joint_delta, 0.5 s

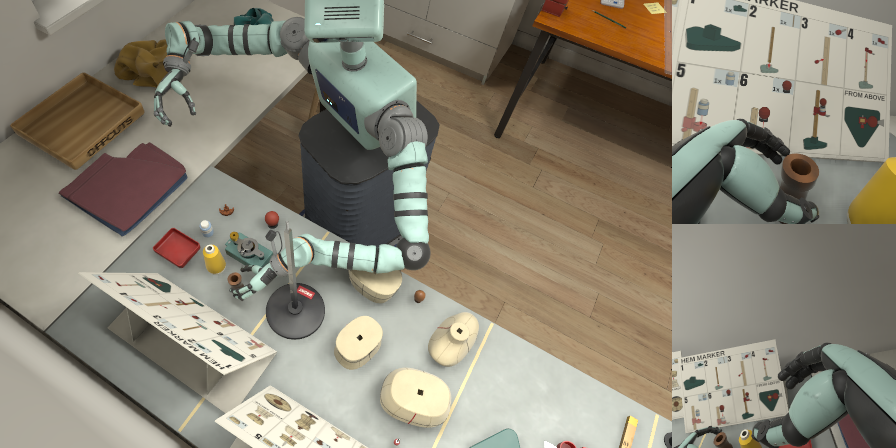R joints 74 58 -21 112 98 -79 108, 549 -86 387, 3 83 -56, 100 -3 0, 49, tips 13 9 104, 18 71 105, 3 70 105. L joints 37 58 -36 107 25 -48 135, 614 225 63, 49 -66 -57, -80 -59 0, 54, tips 13 -5 105, 18 -72 105, 4 -72 105. Torso joints 174. Base. Camera 769 813 1263, -34 -41 -85, -81 59 3

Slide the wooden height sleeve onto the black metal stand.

R499500500500500501499501t500499500i500500500m500500500 L498471486468461518503495t500498500i500501500m500501500 B500500500
